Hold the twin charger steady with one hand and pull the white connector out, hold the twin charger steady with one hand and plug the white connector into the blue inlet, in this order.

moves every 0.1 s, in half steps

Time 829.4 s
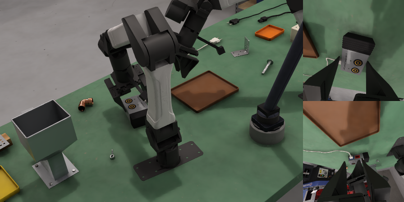C537 R503681528442579480536503407045 L468700512509598517406514468075

L504524500498500501500
L500526500495500512500
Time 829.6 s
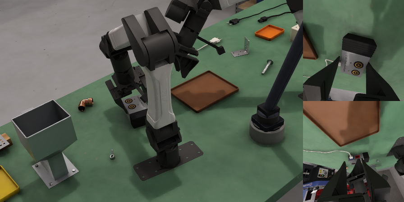C537 R503681528442579480536503407045 L468702512508598517406513468075

L497520499493500523500
L497512499493500523500
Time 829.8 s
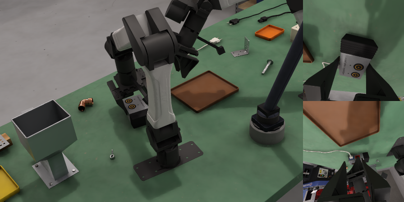C537 R503681528442579480536503407045 L468704512500599514405504468075

L497504499495498515500
hold
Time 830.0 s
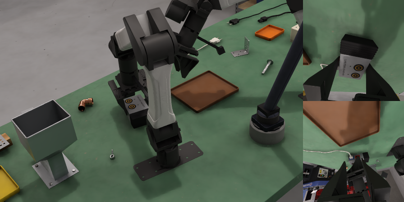C537 R503681528442579480536503407045 L468704512496599512405501468075

hold
hold
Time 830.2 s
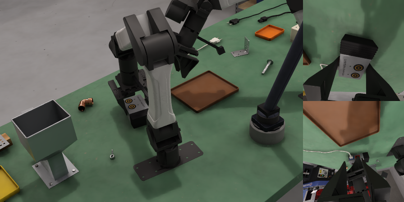C537 R503681528442579480536503407045 L468704512496599512405500467075

L501500502501500502483
hold
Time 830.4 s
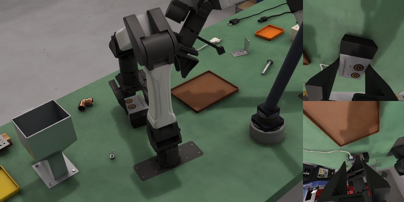C537 R503681528442579480536503407045 L468704512495599512405500467071

hold
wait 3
L492496498501478502500
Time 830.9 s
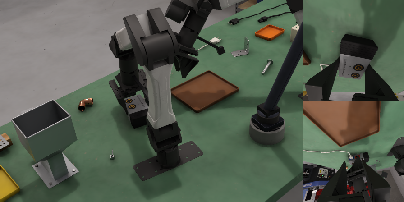C537 R503681528442579480536503407045 L468704512495599512406500467071

L483492494501458502500
L477492493501442502500
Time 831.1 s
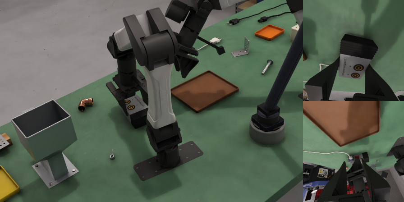C537 R503681528442579480536503407045 L466704511493599511412499452071

L474490492502436503500
L474490492502434503500
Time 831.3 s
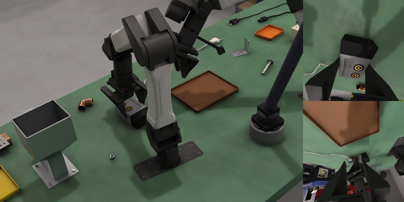C537 R503681528442579480536503407045 L464704510491599509424499435071

L473490493502434503500
L473494493502436503500
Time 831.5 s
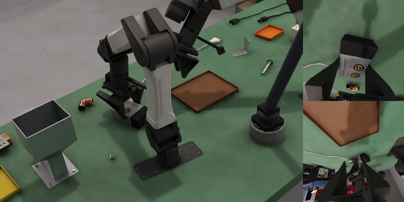C537 R503681528442579480536503407045 L462704509489599506440498420071

L474496492502436503500
L479500492499442503500
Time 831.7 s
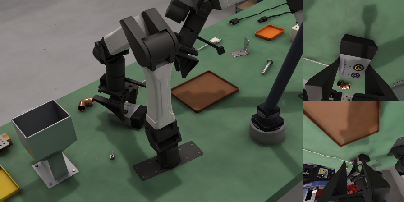C537 R503681528442579480536503407045 L460704508487599503458498409071

L486502492499450503500
L493502492498470501500
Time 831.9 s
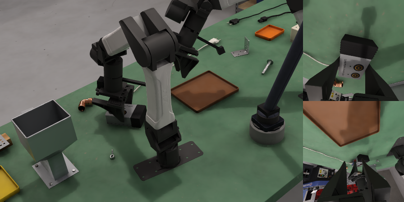C537 R503681528442579480536503407045 L459704508486599502469497405071

L499502494497484499510
hold
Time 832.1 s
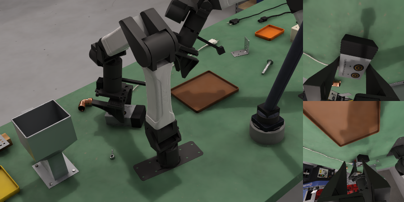C537 R503681528442579480536503407045 L459704507485599501474497403075

hold
hold
L501498497
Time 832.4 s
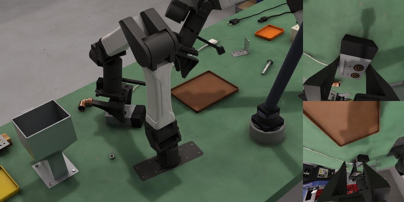C537 R503681528442579480536503407045 L459704507486599501475497403075

L497484499500500500500
L494464501504498502500
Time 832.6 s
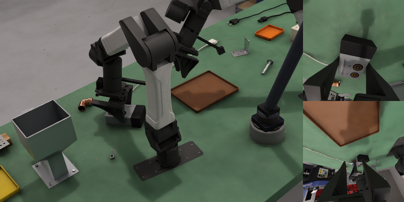C537 R503681528442579480536503407045 L459703507486599500475497403075

L496436505
L497414502
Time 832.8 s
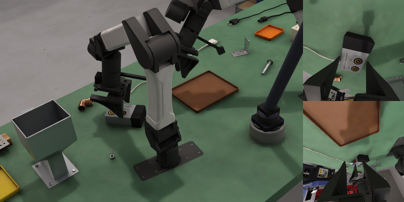C537 R503681528442579480536503407045 L459696507485599502475498403075

L498404501
L500410500500500500500
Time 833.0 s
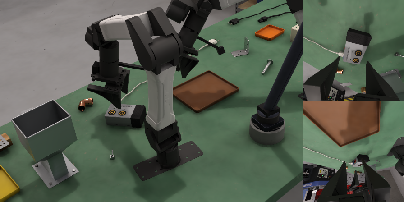C537 R503681528442579480536503407045 L458687508485599502475498403075

L501428497
L502446499
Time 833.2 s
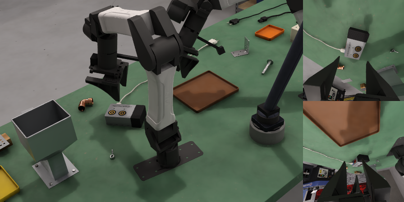C537 R503681528442579480536503407045 L459682508485599502475498403075

L499470498
hold
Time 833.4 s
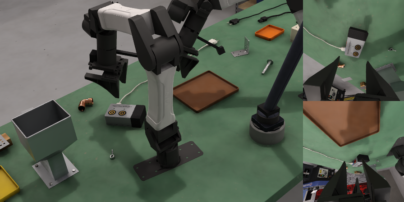C537 R503681528442579480536503407045 L458679507485599501475498403075

L500494500
hold
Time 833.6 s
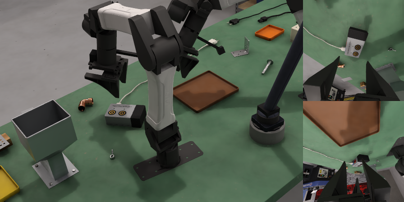C537 R503681528442579480536503407045 L459679507485599501475498403075

hold
hold
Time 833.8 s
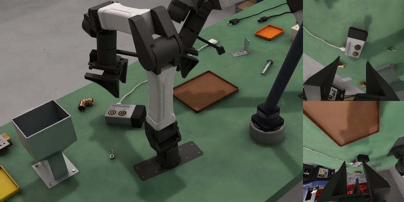C537 R503681528442579480536503407045 L459679507485599501475498403075

hold
hold
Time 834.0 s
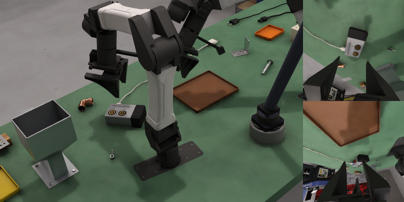C537 R503681528442579480536503407045 L459679507485599501475498403075

hold
hold
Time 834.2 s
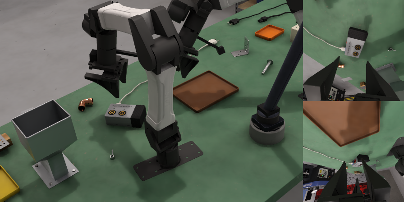C537 R503681528442579480536503407045 L459679507485599501475498403075

done
